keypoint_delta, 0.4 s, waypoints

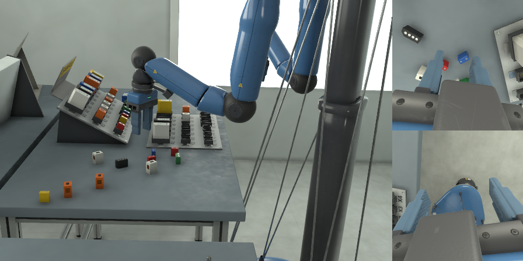R 252 445 1906, -9 98 18, 92 2 39, 94. L -155 492 1366, -4 100 2, 54 0 84, 43. Base. Camera 588, 1 34 94, 100 -4 0

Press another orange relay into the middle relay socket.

R500500500499500500499500500 L429516350481501504537501485 B500500500
